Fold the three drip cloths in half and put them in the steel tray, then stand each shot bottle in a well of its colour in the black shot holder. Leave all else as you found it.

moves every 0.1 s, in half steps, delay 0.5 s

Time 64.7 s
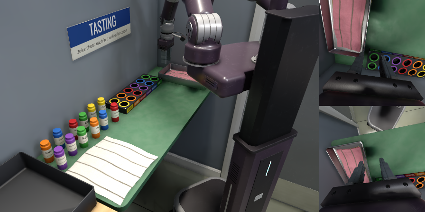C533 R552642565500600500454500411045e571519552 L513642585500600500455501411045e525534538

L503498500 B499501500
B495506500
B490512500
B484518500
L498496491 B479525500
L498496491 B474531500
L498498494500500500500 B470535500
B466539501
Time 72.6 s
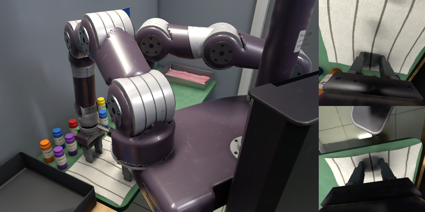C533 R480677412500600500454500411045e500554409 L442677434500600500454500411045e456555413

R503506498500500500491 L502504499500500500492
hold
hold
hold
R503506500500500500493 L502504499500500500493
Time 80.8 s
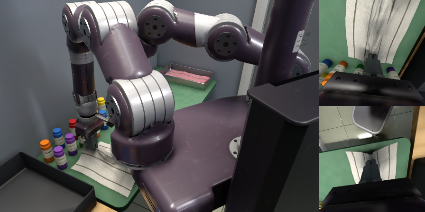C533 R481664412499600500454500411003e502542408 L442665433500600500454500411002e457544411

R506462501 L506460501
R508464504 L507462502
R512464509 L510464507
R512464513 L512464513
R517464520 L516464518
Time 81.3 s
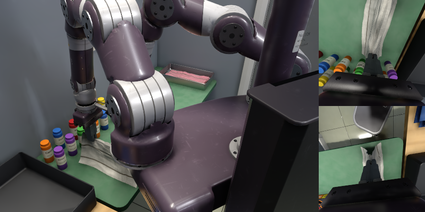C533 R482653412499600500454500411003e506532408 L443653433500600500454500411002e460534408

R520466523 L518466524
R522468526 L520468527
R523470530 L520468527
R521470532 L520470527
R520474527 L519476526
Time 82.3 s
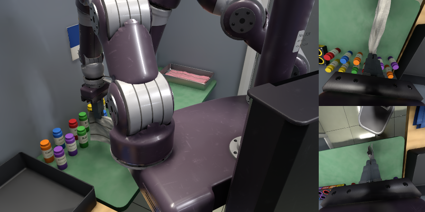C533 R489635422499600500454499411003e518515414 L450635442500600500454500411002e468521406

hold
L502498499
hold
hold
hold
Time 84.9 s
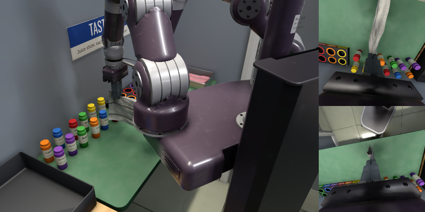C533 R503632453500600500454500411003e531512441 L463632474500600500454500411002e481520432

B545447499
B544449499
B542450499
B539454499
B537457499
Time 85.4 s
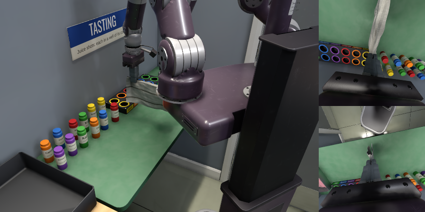C533 R517632488500600500453500412003e544512474 L477632509500600500453500412002e494520466

B535460499
B530464499
B526469499
B521476499
B516481499
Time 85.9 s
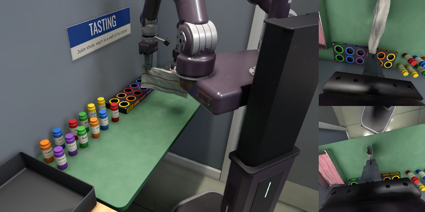C533 R531632522500600500453500412003e559512508 L492632542500600500453500412002e508520500

B511487500
B506494500
hold
hold
hold
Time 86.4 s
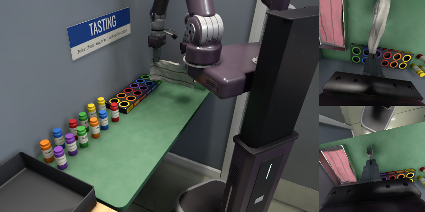C533 R540632543499600500453499412003e568512530 L501632564499600500453499412002e518520522

hold
hold
hold
hold
hold
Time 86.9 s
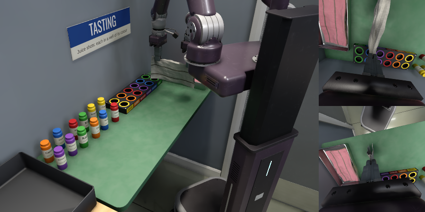C533 R541632545500600500453500412003e570512535 L502632566500600500453500412002e519520527

hold
hold
hold
hold
hold
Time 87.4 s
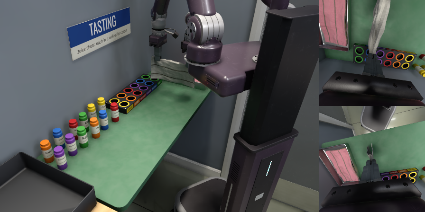C533 R541632545500600500453500412003e570512535 L502632566500600500453500412002e519520527

hold
hold
hold
hold
R504498502 L504498502
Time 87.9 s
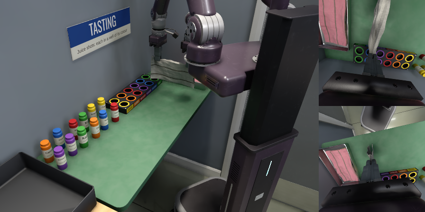C533 R541632545500600500453500412003e570512535 L502632566500600500453500412002e519520527

R506498505502500499500 L506498505502500499500
R508498511503500498500 L508498511504500499500
R513498518504500499500 L510498517506500498500
R516500525506500498500 L516498525506498498500
R518500531508498497500 L520498533508498497500
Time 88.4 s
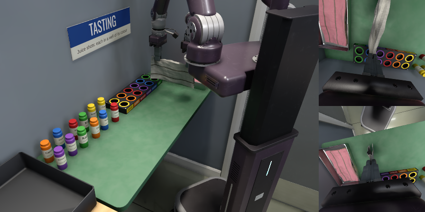C533 R541632545500600500453500412003e570512535 L502632566500600500453500412002e519520527

R523498538509498496500 L522498536509500496500
R527498542511500494500 L524498542511498494500
R528498547512500493500 L526498545512498493500
R528498547512498493500 L526498545512500493500
R528498547512498493500 L525498546512500493500
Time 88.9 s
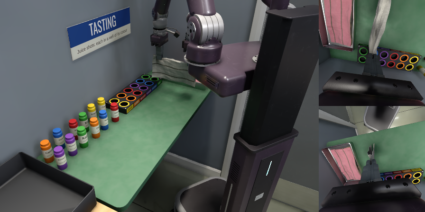C533 R543632551502600504453504412003e571512537 L504632571501600504453504412002e520521528

R528498547514500492500 L525498546514498495500
R528498547514500492500 L526498545514498495500
R528500547512500493500 L525498546515500494500
R526498545514500495500 L525498546514500492500
R526498545515500494500 L525498546512500493500
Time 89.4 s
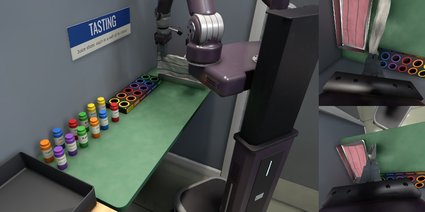C533 R550632563507599514455515412003e573513541 L511632583507599514454515412002e522523531

R526500548514500492500 L526498548515500494500
R527502550514500492500 L526502548515500494500
R529502548515500494500 L526504548515500494500
R529504548517500492500 L527504550515498494500
R528508547516500491500 L526506548515498494500
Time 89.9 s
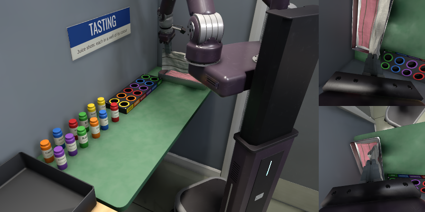C533 R557632576512596525456528415003e574514546 L518632597513596525456528415002e524527534

R526510545514500492500 L524508545515500494500
R524512542515500494500 L521512542515500494500
R523514540515500494500 L522516539515500494500
R521522534514500492500 L519524536514500492500
R519532528514500492500 L517532530512500493500
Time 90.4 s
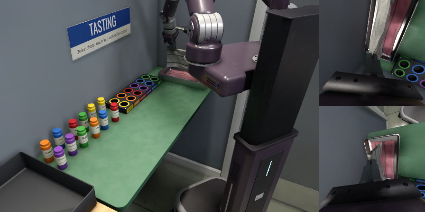C533 R564633590519591538459542419003e575517551 L525633611519591537459542419002e526534538

R515534524 L512532523509500496500
R510530517504500499500 L509528518
R508524511 L507524512
R508518507 L506518508
R507512502 L505512504
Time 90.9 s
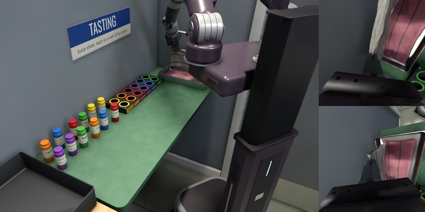C533 R570638602525584548462554425003e575524557 L531639622525584548462554425002e528544542

R503506500 L501506502
R502502499
hold
L502498499
L502498499
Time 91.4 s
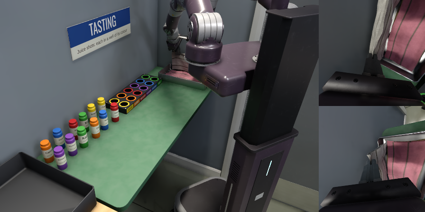C533 R572646606526582551462557427003e573533561 L533646626526582550462557427002e528554544

hold
hold
hold
hold
hold
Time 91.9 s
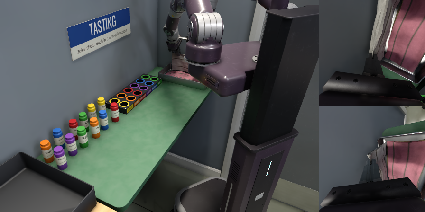C533 R572646606526582551462557427003e573534562 L533647627526582550462557427002e528555545

hold
hold
R502500496 L499498496
R501500494 L498500494
R498502491 L497502490
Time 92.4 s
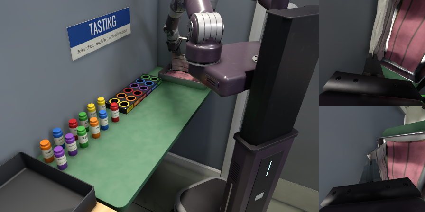C533 R572646606526582551462557427003e573534562 L533647627526582550462557427002e529555545

R496504485497500500500 L495502486
R495508484 L492506483498498501500
R494510482497500502500 L493510480497498502500
R493514480497500502500 L493514480497500502500
R494518479496500501500 L491518482497500502500
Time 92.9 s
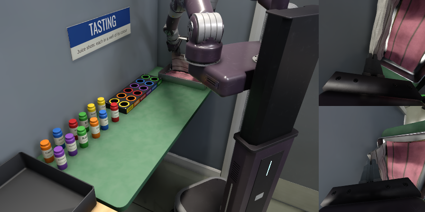C533 R572647606526582551462557427003e573534561 L533647626526582550462557427002e528555544

R493520480494500502500 L491520482495500504500
R492520479494500505500 L490520480495500504500
R492520479494500505500 L490520480495500504500
R492520479494500502500 L492520479492500503500
R493520478492500503500 L492518479492500503500
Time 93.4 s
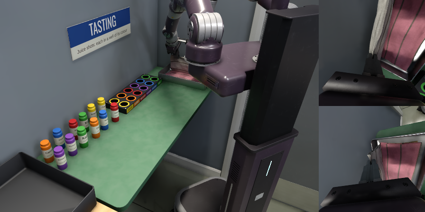C533 R570650601525584549462555425003e571536560 L531650622525584549462555426002e528555543

R493520478492502503500 L492518479494500505500
R494518479494500502500 L492518479494500505500
R492518479495500504500 L492518479495498504500
R492518479494500505500 L490518480495498504500
R493518478492500503500 L489518478495500504500
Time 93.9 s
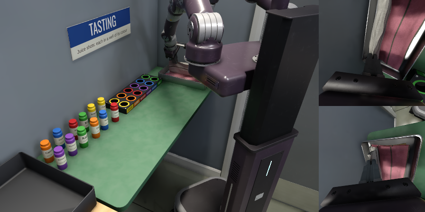C533 R567656596522587544461549422003e569539559 L528656617523587543460549422002e526556543

R493520478494500502500 L490518477495500504500
R492520479495500504500 L492518479495500504500
R492518479494500505500 L490518480492500503500
R493518478492500503500 L490516480492500503500
R494516479492500503500 L492516479494500505500
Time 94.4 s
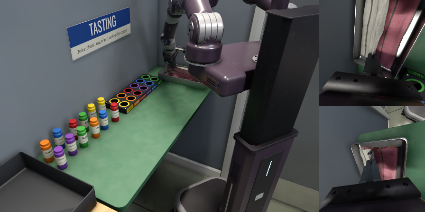C533 R565662591520590538459543420003e567543558 L525662611520590539459543420002e525558544

R494514482492500503500 L492514483494500505500
R495512484492500503500 L494512485494500505500
R498510487494500505500 L495508486495500504500
R500506490 L498504491497498502500
R500502493496500501500 L500502493497498502500
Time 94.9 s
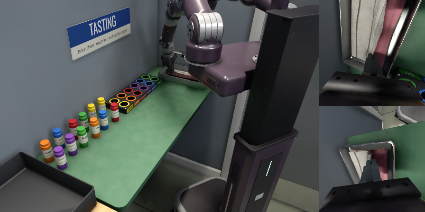C533 R562667586517593533458537417003e565546557 L523667606517593533458537417002e524560544

hold
R503498498500500500500
hold
hold
hold
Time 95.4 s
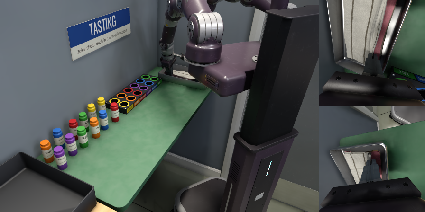C533 R560670583514595528457531416003e564548557 L521670603514595528457532415002e524561545

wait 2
R502498499500500500516 L500498500500500500517
hold
R503500498
L502500496
R502498499
hold
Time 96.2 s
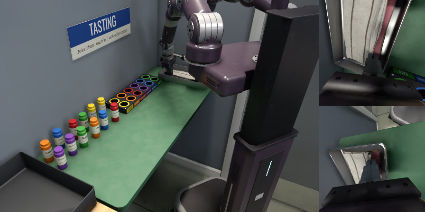C533 R560670582514595527457531415003e564548557 L521670603514595528457531415002e524561545

hold
hold
hold
hold
R500494497 L500492497
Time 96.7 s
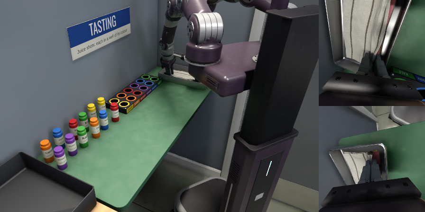C533 R560670582514595527457531415019e564548557 L521671603514595528457531415019e524561545

R502488496498500501500 L499486496498500501500
R500478493 L500478493
R498470491497500502500 L500470490497502502500
R498462487495500504500 L498462487494500502500
R499458486492500503505 L498458484492500503505
R501456484492500503500 L501454482491500504500
R502456483491500504505 L504456482491500504509
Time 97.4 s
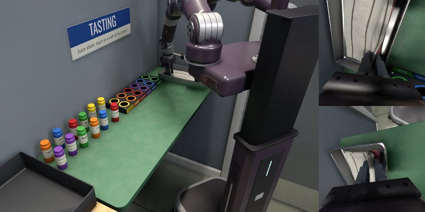C533 R560669582514595527456530415019e565547557 L520669602514595527457530415019e524559545

R502458479491500504500 L504456482491500504500
R499460478491500504505 L500458480491500504505
R495464476489500506500 L496462478489500506500
R492466476488502507506 L491466474488500507505
R488468471486502505500 L488466471485500506500
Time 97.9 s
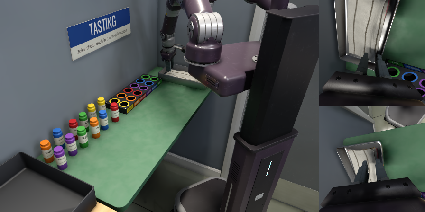C533 R559658579511597521456524414029e567537556 L520658599511597521456524414030e525549544

R488472467486500505504 L486468468485500506505
R486476465488500507500 L485474466488502507500
R486478468488500507500 L487478470489502506500
R492486476491500504500 L490484477491500504500
R496492485492500503500 L495490486
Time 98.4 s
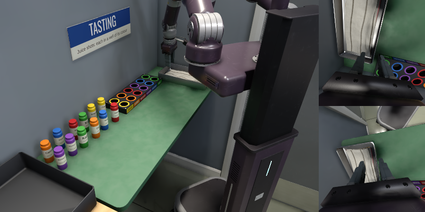C533 R557647573505599511454512412040e570525555 L518648593505599511455513412040e526539542

R497496492 L498496491497500502500
hold
R502498499
hold
L502498499 B500500501
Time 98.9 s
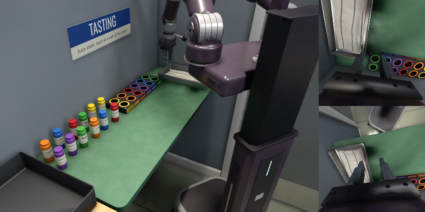C533 R554642565500600501454501411044e572519552 L515642585500600501454501411045e526533540

B497499511
B491496528
B486493544
B484492552
B485493550
B488494538
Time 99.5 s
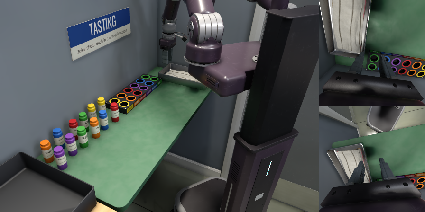C533 R554642565500600500454500411044e572519552 L514642585500600500454500411045e526532540

B493497520
hold
hold
hold
hold
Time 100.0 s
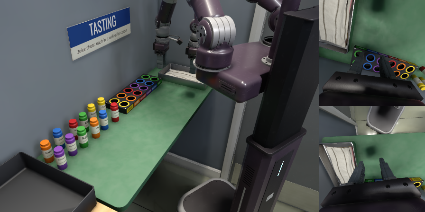C533 R547642553500600500468500405044e567519543 L506641566499600500469500405045e524532524

hold
hold
hold
hold
R502500499 L502500499
